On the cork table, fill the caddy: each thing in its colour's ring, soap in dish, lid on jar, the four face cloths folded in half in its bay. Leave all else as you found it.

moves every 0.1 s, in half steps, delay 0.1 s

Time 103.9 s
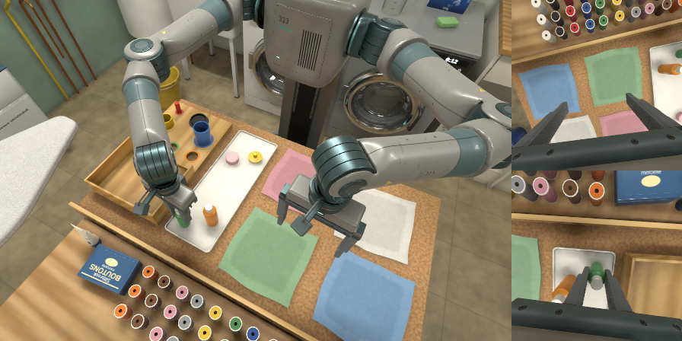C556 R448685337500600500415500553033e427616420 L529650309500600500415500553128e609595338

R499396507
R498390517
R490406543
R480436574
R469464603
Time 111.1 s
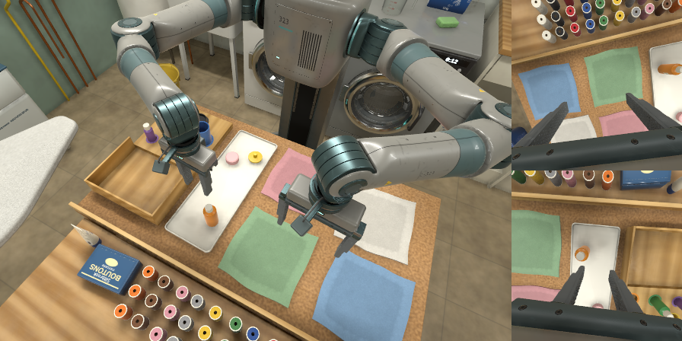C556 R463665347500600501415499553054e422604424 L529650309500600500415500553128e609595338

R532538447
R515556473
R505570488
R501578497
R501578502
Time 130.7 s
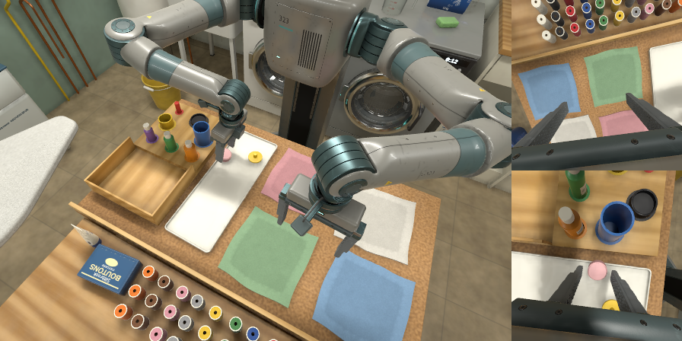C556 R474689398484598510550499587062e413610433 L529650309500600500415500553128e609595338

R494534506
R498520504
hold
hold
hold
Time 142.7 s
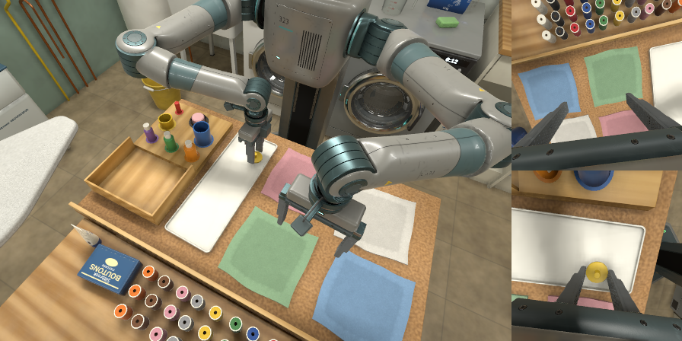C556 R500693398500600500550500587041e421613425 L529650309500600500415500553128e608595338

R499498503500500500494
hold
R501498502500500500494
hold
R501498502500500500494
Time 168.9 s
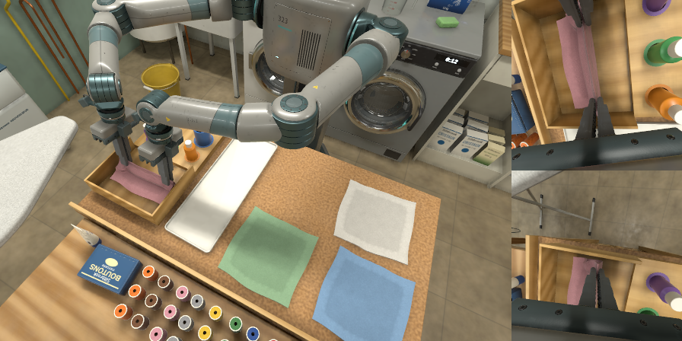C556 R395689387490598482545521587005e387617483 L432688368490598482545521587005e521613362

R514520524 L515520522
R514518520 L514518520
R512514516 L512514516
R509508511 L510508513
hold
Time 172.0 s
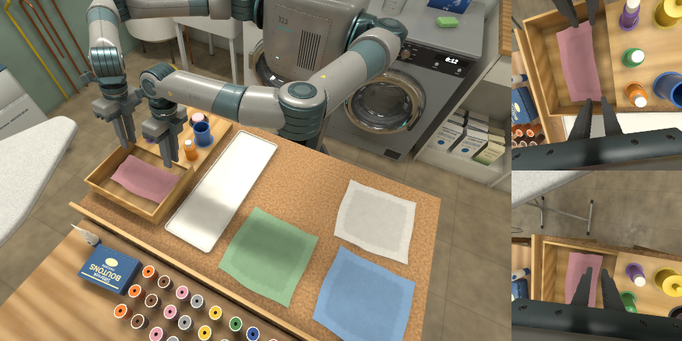C556 R399675395490598482545521587020e385611490 L436674376491598481545521587020e523604361

hold
hold
hold
R512498493500500500530 L512498493500500500530
R525498483502500499500 L525498483502500499500
R548498466503500498500 L547498464
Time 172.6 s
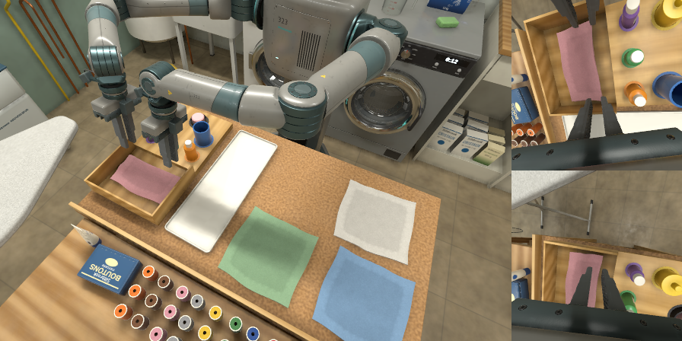C556 R399674395490598482545521587035e385610490 L436674376491598481545521587029e524604361

R568496450 L570498449504500500500
R589496434505500497500 L591498433506500499500e585502438
R604496423505502497500 L604498423507500496500e597500436
R612498418507502496500 L610498417507502496500e607500437
R616498416 L613500415507502496500e607506442
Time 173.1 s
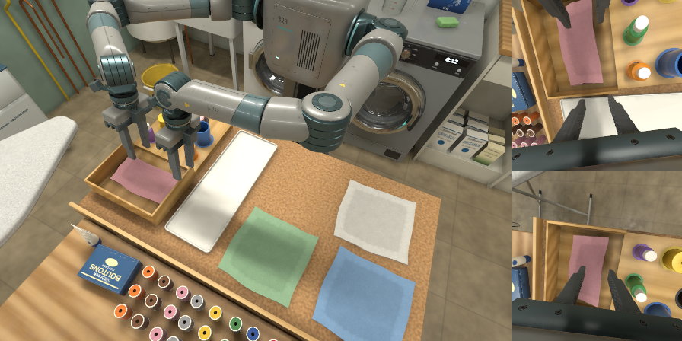C556 R412674385492598484546518587050e389609476 L449674366491598484545518587050e536604352

R616498416505500497500 L615498414507502496500e612506446
R615496414505500497500 L615498414507500496500e613504452
R616498416507500496500 L615498414507500496500
R615498414 L615498414507500496500
R615496414505502497500 L615498414506502494500
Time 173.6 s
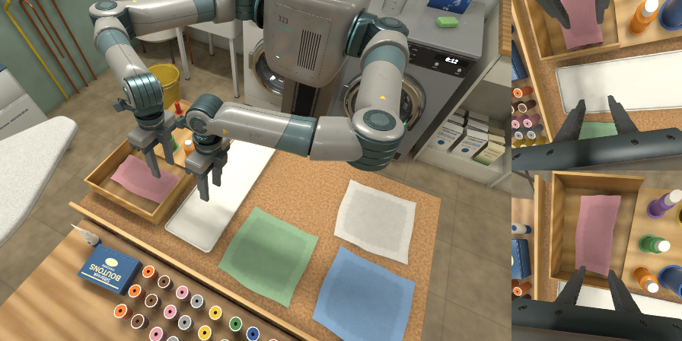C556 R434674369494599489547513587050e399608452 L471674349493599489547513587050e559604341

R615496414505502497500 L615498414506502494500
R616496416505502497500 L615498414506502494500
R616498416505500497500 L615496414507500496500e604508485
R614498417505500497500 L615496414507500496500e600504490
R614498417505500497500 L613496415505500497500e593502493
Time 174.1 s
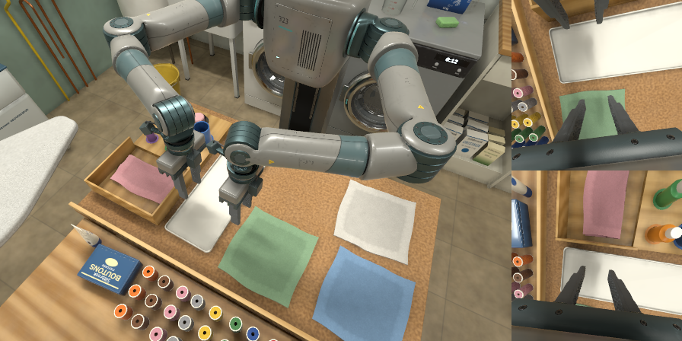C556 R456674352496600494548507587050e416608430 L493674332496600493548508587050e581606336

R614498417505500497500 L613498415505500497500e590504497
R614498417504502495500 L611498416504500495500
R611500419504502495500 L610500417506500494500
R604502423 L605504422
R585514436503500498500 L587514435505502497500
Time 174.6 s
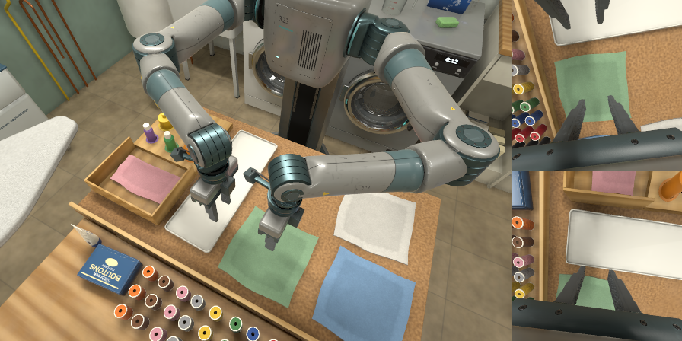C556 R478674335499600499549502587050e440608412 L515674315498600497548503588050e599606335

R565526452 L566526451
R542540469 L542538469
R525552483 L525550483501500497500
R512562493 L514560492e499528498
R505568497 L507568496e495530498
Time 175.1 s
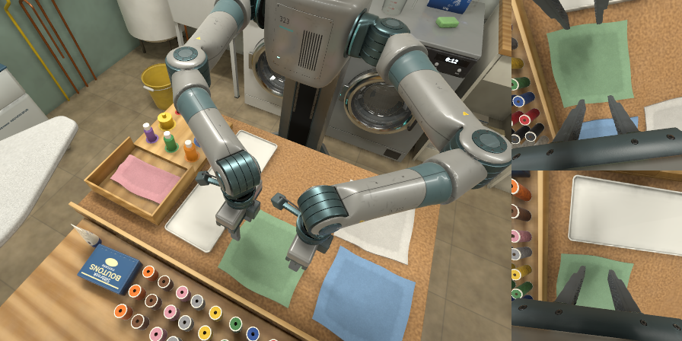C556 R491680325500600501549499587050e458612404 L528679305499600500549500587050e608610336

R503570501 L503570501e496532500
R501564502 L501566502e493532499
R499550503 L499550503
R499536503 L499536503
R500526504 L499524503
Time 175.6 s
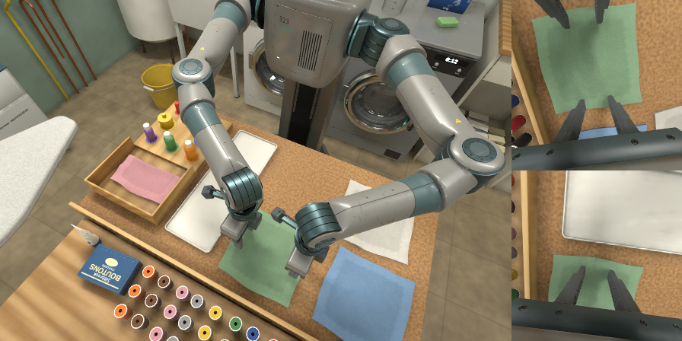C556 R492693324500600501549500587050e460619403 L529693305500600501549499587050e607616336

R500520504 L499520503
R500512504
L499506503
hold
hold
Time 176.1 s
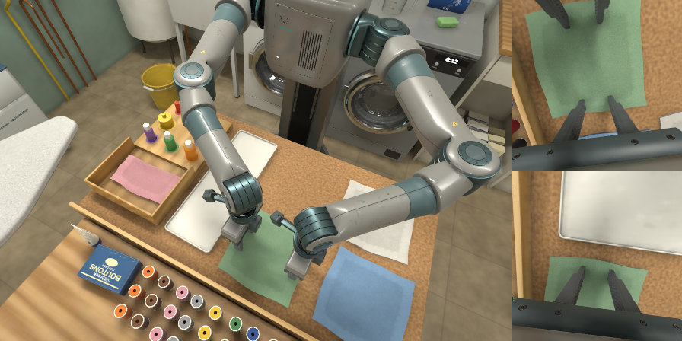C556 R492696325500600500549500587050e460622404 L528696305500600500549500587050e607617336

hold
L499502503
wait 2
R499502503500500500496 L499500503500500500496
hold
R499502503500500500496
L499502503500500500496
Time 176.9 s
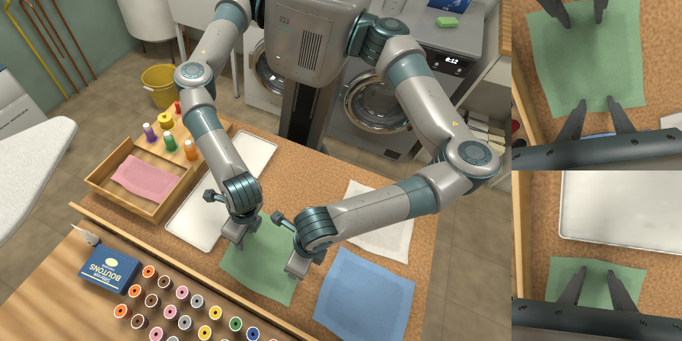C556 R492697324500600500549500587043e460622403 L528696305500600500549500587046e607618336

R499502503500500500496
L499502503500500500496
R500502504500500500496
L499500503500500500496
R500502504499500498496
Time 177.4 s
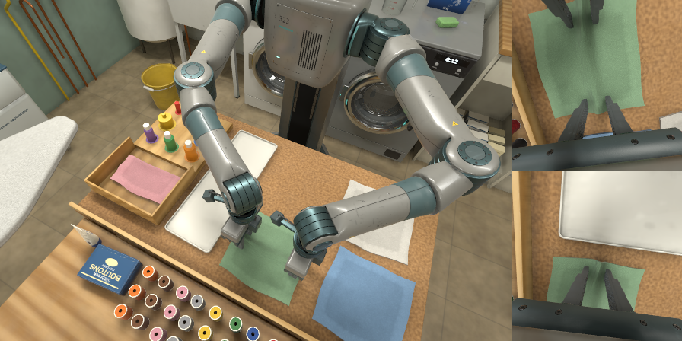C556 R492697324500600500549500587035e460622403 L528697305500600500549500587035e607618336

L499500503500500500496
R499502503500500500496
L499502503500500500496
R499502503500500500496
L501502502500500500496
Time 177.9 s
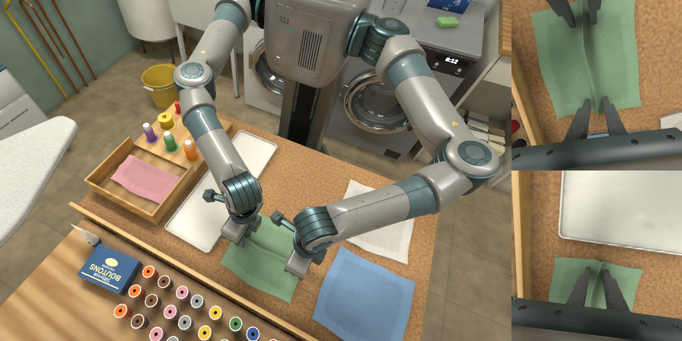C556 R492697324500600500549500587024e460622404 L528697305500600500549500587028e607618336

R499502503500500500496
L499500503500500500496
R499502503500500500496
L499500503500500500496
R500502504500500500496
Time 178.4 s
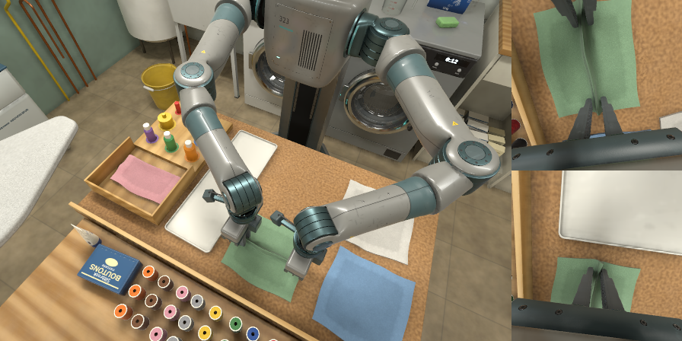C556 R492697324500600500549500587017e460622403 L528696305500600500549500587016e607618336

L499502503500500500496
R500502504500500500496
L501502502500500500497
R499502503500500500497
L501500502500500500497
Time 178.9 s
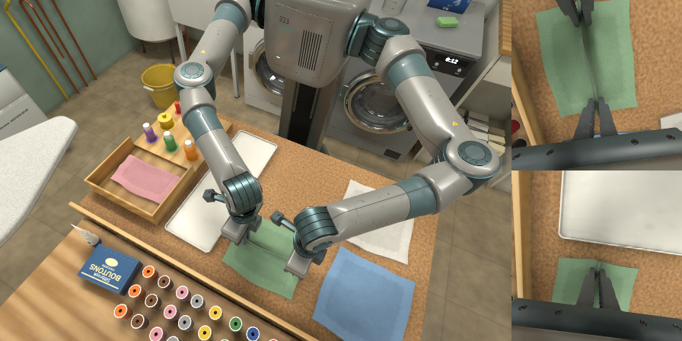C556 R492697325500600500549500587006e460622404 L528697305500600500549500587010e607618336

R499502503500500500497
L501500502500500500497
hold
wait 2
R499502503499500498506
L499500503500500500506
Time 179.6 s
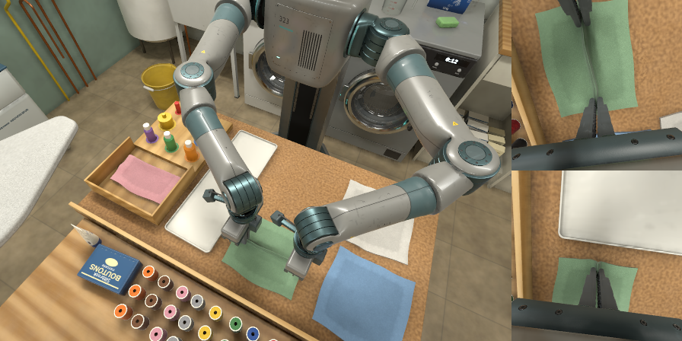C556 R492697325500600500549500587005e460622403 L528697305500600500549500587004e607618336

hold
hold
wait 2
R499494503 L501494502
R499486503 L501486502
R499470503 L501468502
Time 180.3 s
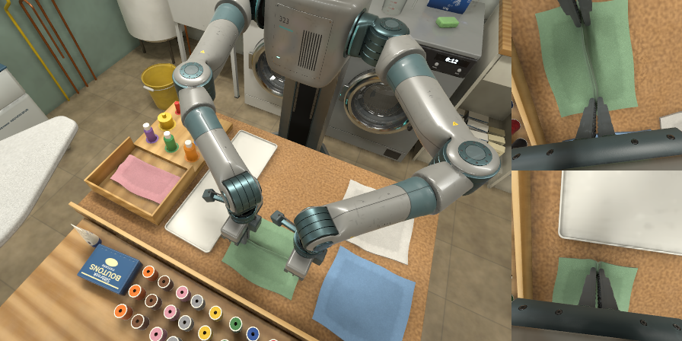C556 R492696325500600500549500587005e460622404 L528696305500600500549500587005e607618336

R499452503498502501500 L499450503498500501500
R498432505 L499432503
R498420505 L500420504496500500500
R498410504497500502500 L499410503
R499406503 L501406502496500500500e501452502
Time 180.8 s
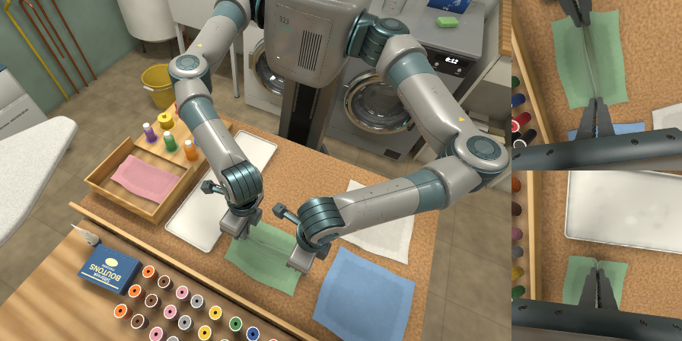C556 R492686324500600499549501587005e458616404 L528686305499600499549501587005e608614336

R499404503 L499404503
R500404504497500502500 L500404504497500502500
R498406505 L498404505
R496408505497500502500 L498406504497500502500
R491414508 L491412505
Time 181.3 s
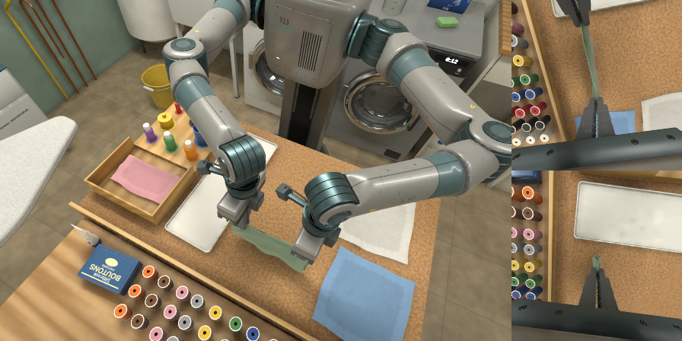C556 R492668324499600497549504587005e457606404 L528668305498600497549504587005e610605337

R485420511497500502500 L484420509497500502500
R476430514 L476428514
R465438520497500502500 L467436519497498502500e470464501
R450446526497500502500 L452446525496498500500
R435454532497500502500 L438454533496498500500
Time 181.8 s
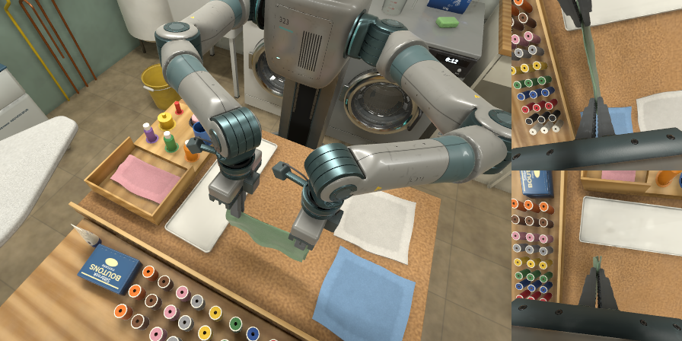C556 R488654326497600495549506587005e455597406 L525653306497600495549506587005e607598337

R418466542497498502500 L420466541495500503500
R405478547497498502500 L405476547495500503500
R394486553497498502500 L395486550495500503500
R388492554498500504500 L390492553
R386494555498500504500 L386496555495498503500e400490506
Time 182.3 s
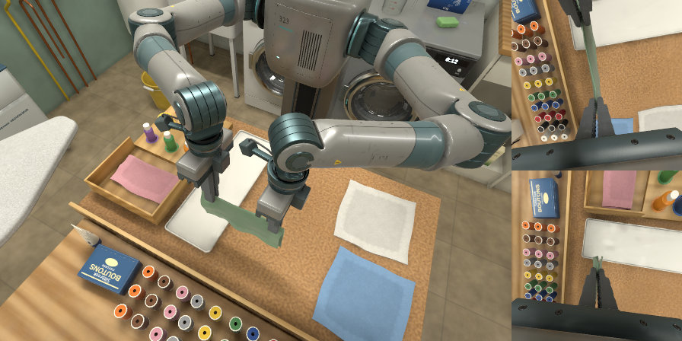C556 R471649334496600492548509587005e439594414 L508648314496600492548509587005e595594337

R386496555498500504500 L387496557e398490510
R385496556497500502500 L387496557495498503500e396486515
R385496556497498502500 L387494557495500503500
R385496556497498502500 L385496556495500503500
R385496556497498502500 L385496556495500503500
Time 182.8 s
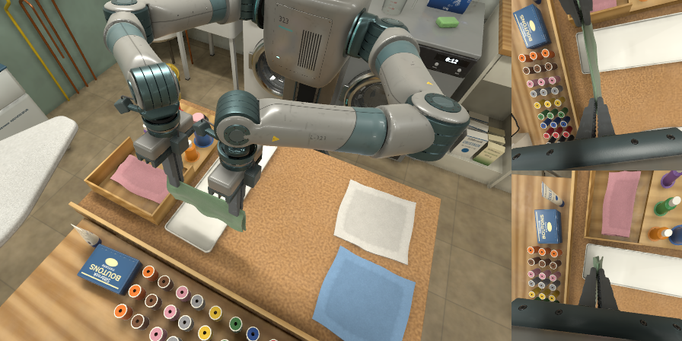C556 R449648344495599489548512587005e421594427 L486648324495599490547512587005e576591339

R386496555495500503500 L386496555495500503500
R386496555 L388496554495500503500
R386496555496500505500 L389496556495498503500e391494543
R386496555 L387496557496498505500
R386496555496500505500 L388494554496498505500
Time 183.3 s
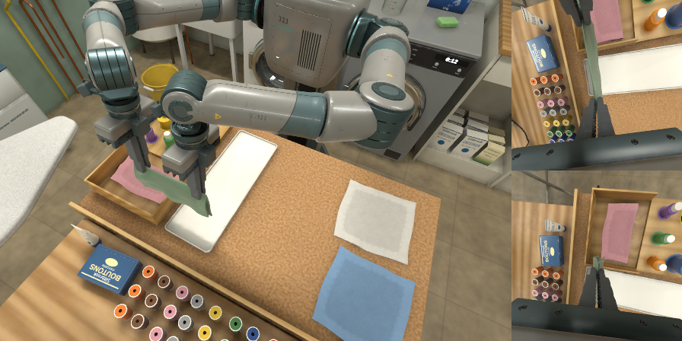C556 R427648354493599487547515587005e407595442 L463647335494599487547514587005e555590345

R386494555 L388494554495500503500
R388494554495498503500 L388496554493500504500
R388494554 L388496554
R390496553496498505500 L391496555493498504500e389504581
R393498551496500505500 L396498552e395504587
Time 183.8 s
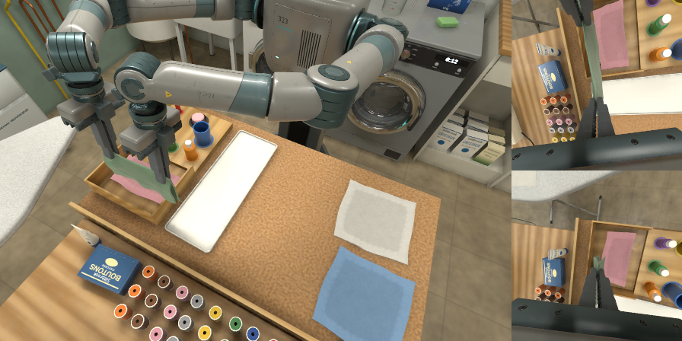C556 R404647364492598484546518587005e398597456 L441647345492598484546517587005e533590356

R410508544 L412508543
R430520535 L432520534496500505500
R455538521 L455538523
R475552512498500501500 L475552512
R488564507 L490564506
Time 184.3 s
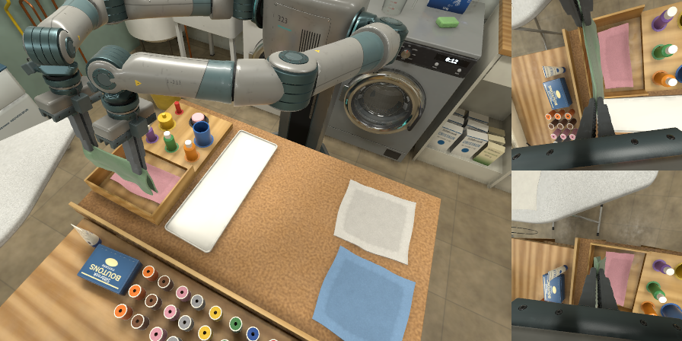C556 R388651371491598482546520587005e393600467 L425651352491598482545520587005e517592369

R496570505 L498570504
R500572504 L502572503
R506568506 L506568506
R509560511 L510560510e502532492
R512548516 L512550516
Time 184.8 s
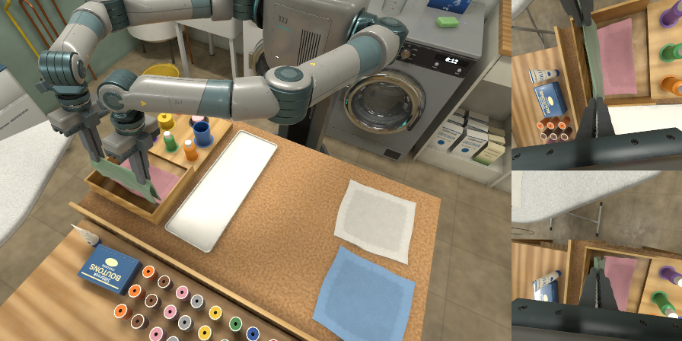C556 R387665372491598482546520587005e391607469 L424664353490598482545521587005e516600368

R514542524 L516542523
R516536528 L517538527
R518536529 L518536529
R517536530 L518536529
R518534529 L519534530
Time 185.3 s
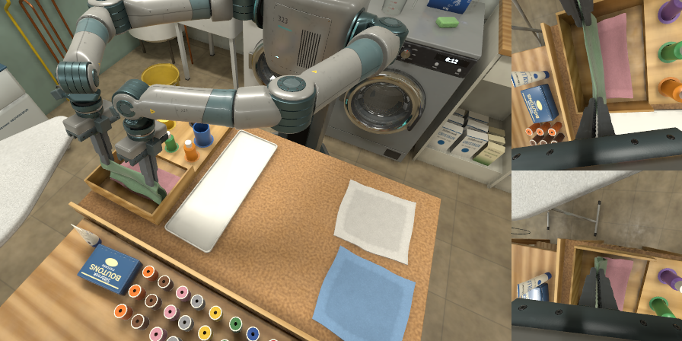C556 R390673377490598482546521586005e389611473 L426673358490598482545521587005e519603366

R518532529 L519532530
R517530530 L519530530
R517530530 L518530529
R517528530 L518530529
R517528530 L517530527
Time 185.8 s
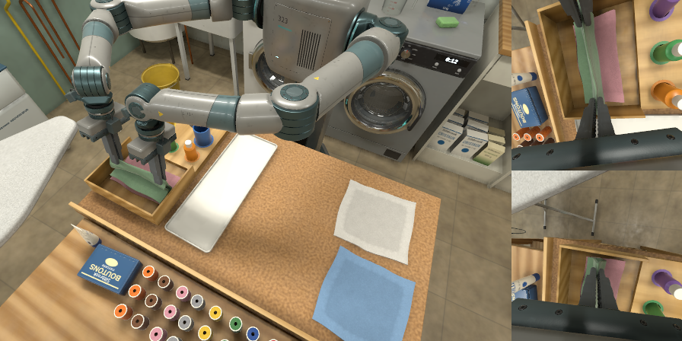C556 R393680382490598482546521586005e388615478 L430679363490598482545521587005e521607363

R518528529 L518528529e499512498
R518528529e496510521 L517526530
R516524528 L516524528
R516522528 L517522527
R515522526 L517522525
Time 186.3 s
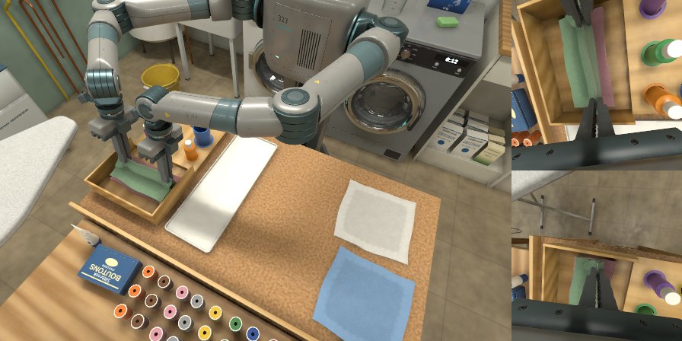C556 R395686388490598482546521586005e387617483 L432685369490598482545521587005e522609362

R516520523 L516520523
R514518520 L514518520
R513514518 L513516518
L510510513
R507504508
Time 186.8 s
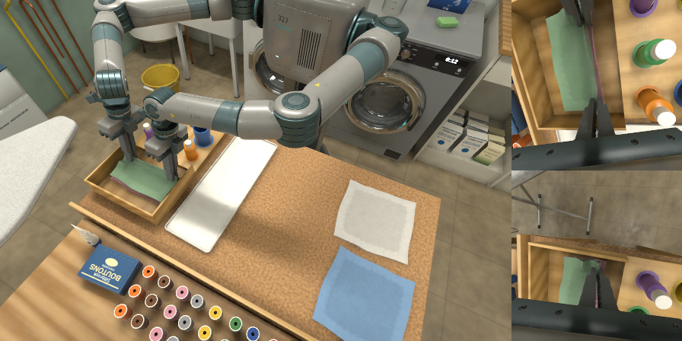C556 R398690392491598482546521586005e386618487 L434689373490598482545521587005e522611361

hold
hold
hold
R501498502500500500515 L503498501500500500515
hold
hold
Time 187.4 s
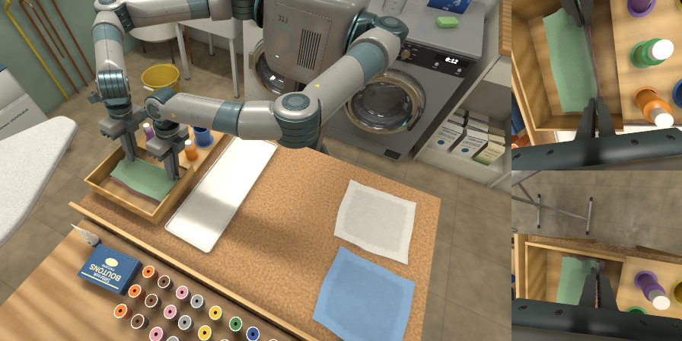C556 R398690392491598482546521586011e386619488 L435690373490598482545521587019e522611361

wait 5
L501498502
hold
hold
hold
R506494506 L506494506
R510490513 L510490513
R513484518 L513484518
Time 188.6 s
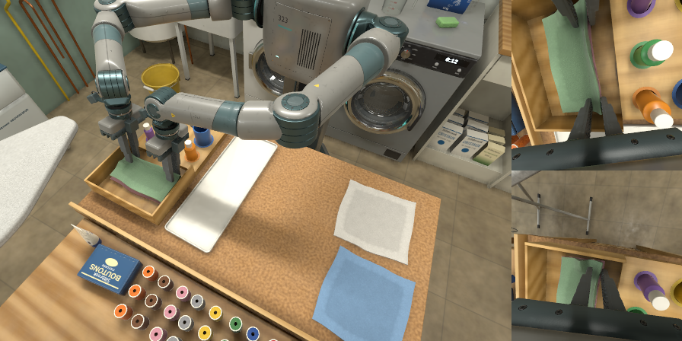C556 R398690393491598482546521587020e386619488 L435690374490598482545521587020e522611362

R514476520 L512476521
R512460516 L510460517
R508442509 L509442511
R505424504 L506424506
R504418502 L505418502
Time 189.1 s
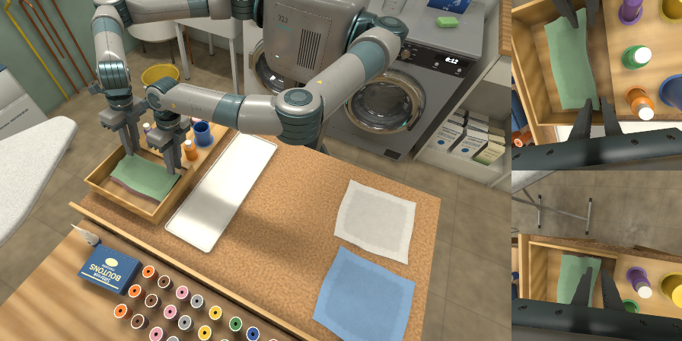C556 R400684396491598481546521586020e385617491 L436683377490598482545521587020e523608361

R504426502 L503426501
R504442502 L503442501e495468507
R503462501e502480495 L503464501e497476506
Le496488505
L503490501
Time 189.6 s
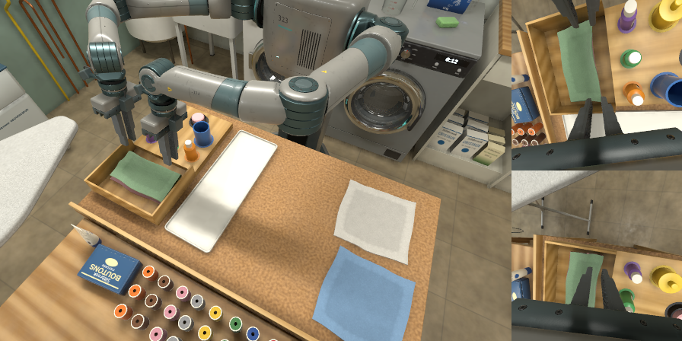C556 R400672396491598482546521586020e385611491 L436672377490598482545521587020e524601361

R503496501
hold
hold
B500501500
B500507500
B500519500
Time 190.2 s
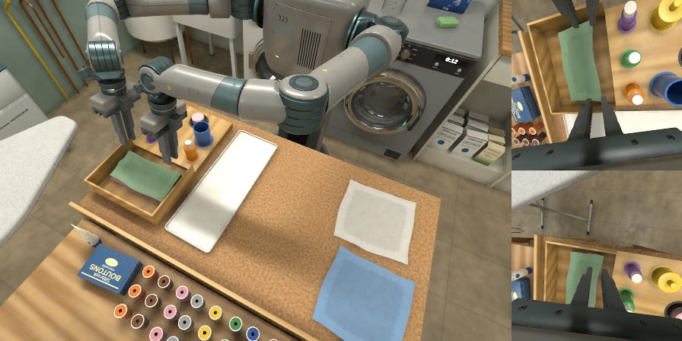C556 R400672396491598482546521586020e385610490 L436671377490598482545521587020e524600361

B500533499
B500546499
B500556500
B500562500
B500565499
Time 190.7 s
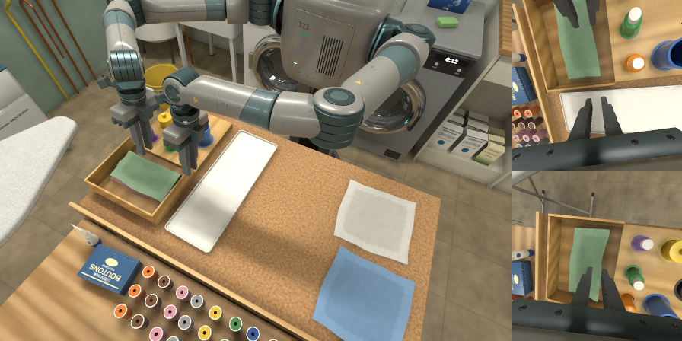C556 R418671384491598482546521586020e401610481 L455671365490598482545521587020e539600351

B500564499
B500561499
B500554499
B500545499
B500532500
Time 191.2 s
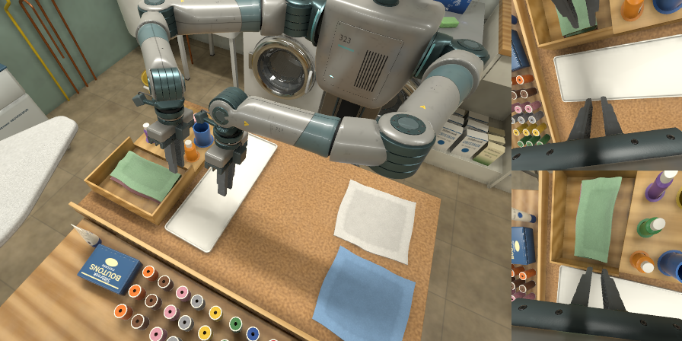C556 R444671368490598482546521586020e428610465 L481671349490598482546521587020e565600335

B500519500
hold
hold
hold
hold
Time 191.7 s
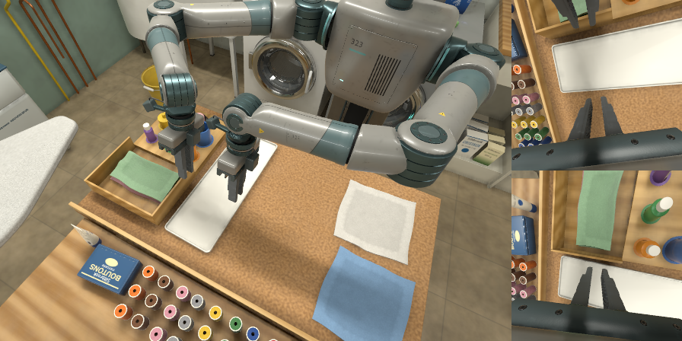C556 R449672365491598482546521586020e436610460 L486671346490598482546521586020e573600330

hold
hold
hold
hold
R512498493500500500530 L512498493500500500530
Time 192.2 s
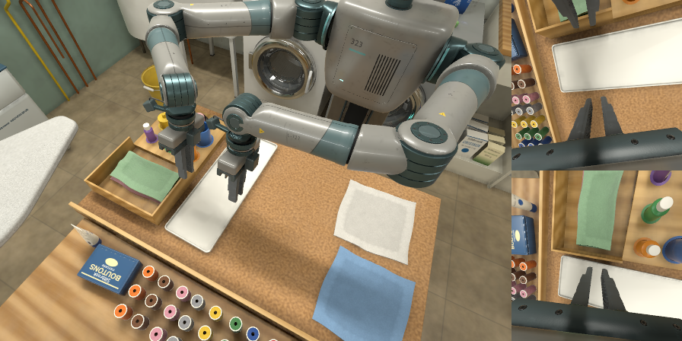C556 R450672365490598482546521586020e436610460 L486671346490598482546521586020e573600330

R526498485 L526498485
R550498467502500499500 L550498467502500499500
R572498452503500498500 L572500452503500498500
R592500439505500497500 L591500437505500497500
R605500429505500497500 L604502428505500497500e599504435
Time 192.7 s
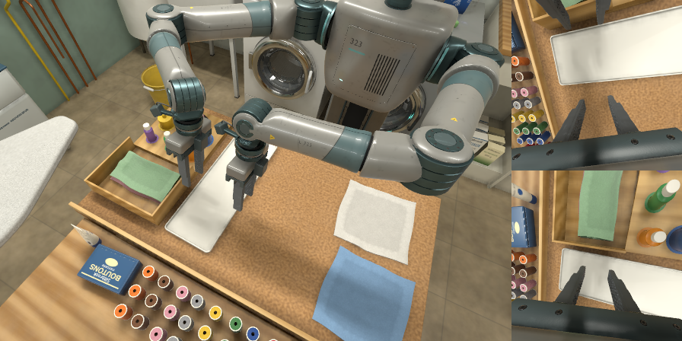C556 R457672360491598483546519586050e437610454 L493671341491598483546520587050e579600326

R613500424506500499500 L612502423507500496500e604504436
R617500422505502497500 L616502421507500496500e611504440
R619500421505502497500 L618500420507502496500e615506444
R619500421505500497500 L618502420507502496500e618510449
R618500420505500497500 L618502420e613508457
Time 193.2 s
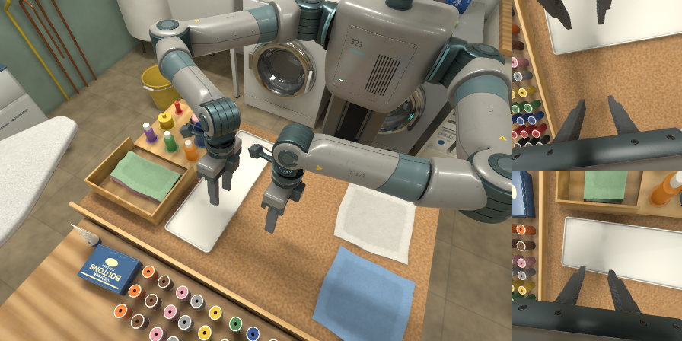C556 R478672345493599487548515587050e443609432 L514672326492599487547515587050e599600313

R619500421505500497500 L618502420507500496500e615508463
R619500421505500497500 L618500420
R619500421505500497500 L618500420506500494500
R619500421505500497500 L618500420506500494500
R619500421505500497500 L618502420
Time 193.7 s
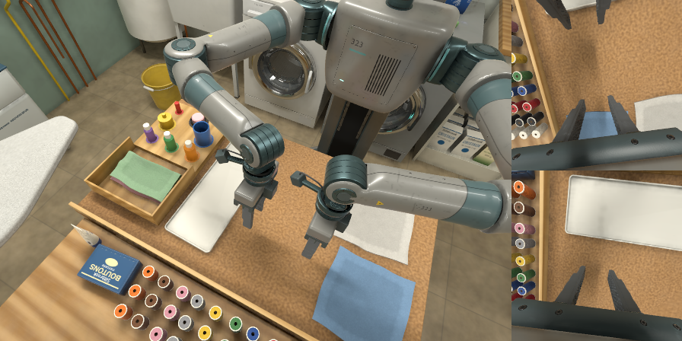C556 R501673329495599491548510587050e457609409 L537672310494599491547511587050e623602305

R617502422505500497500 L616502421505500497500e607508490
R616500421505500497500 L616502421505502497500
R617500422 L616500421507502496500
R617500422502500496500 L616500421
R617500422502502496500 L614500422506500494500
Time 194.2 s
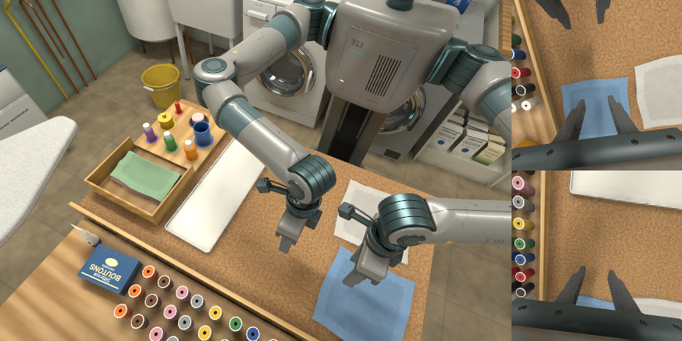C556 R523673314497600496548505588050e477609389 L560673294496600495548506587050e645603303

R615502423504502495500 L614502422504500495500e580506508
R612504425 L612504425504500495500
R605508429503500498500 L607508428505500497500
R587516442 L587516442
R565528456502500499500 L565528456503500498500
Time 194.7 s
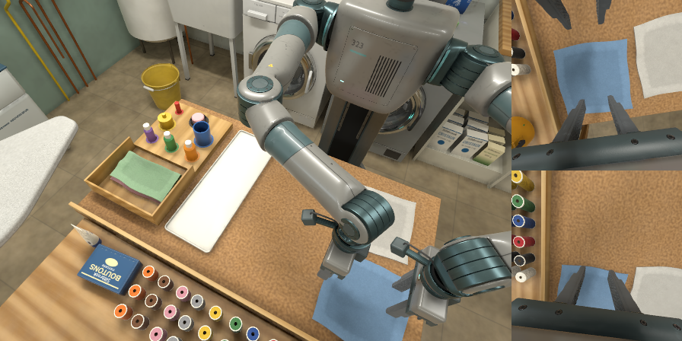C556 R545674298499600500549501587050e502610375 L581674278499600499549502587050e662605305

R542542472 L542542472501500497500
R523552484499500498500 L525552483
R512562493 L514562492
R504568500 L508568498e496530498
R503568501 L503570501e494528497
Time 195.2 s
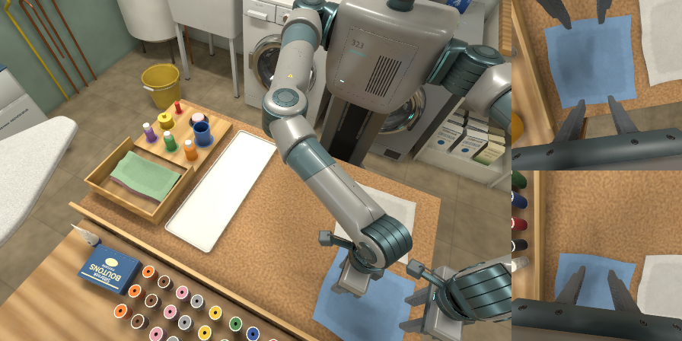C556 R553684293500600501549499587050e516614370 L589684273500600500549500587050e667610306

R502564503 L501564502
R500552504 L499550503
R499536503 L499534503
R499524503 L499524503
R499518503 L499518503
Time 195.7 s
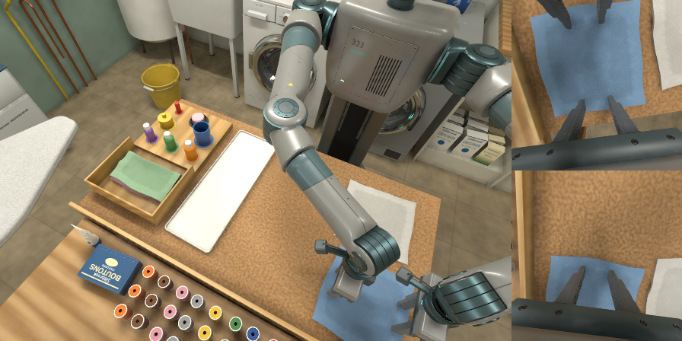C556 R553695293500600500549500587050e517621370 L589695273500600500549500587050e667614306

L499512503
hold
hold
L499502503
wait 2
R500502504500500500496 L499502503500500500496
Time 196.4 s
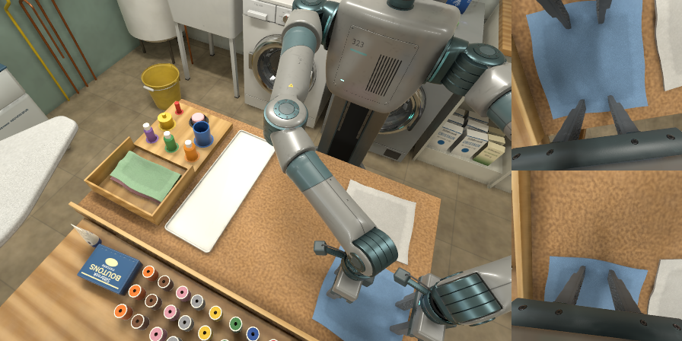C556 R553696293500600500549500587050e517622370 L589697273500600500549500587050e667615306

hold
R500502504500500500496 L499502503500500500496
R499502503500500500496
R499502503500500500496 L499502503500500500496
R499502503500500500496
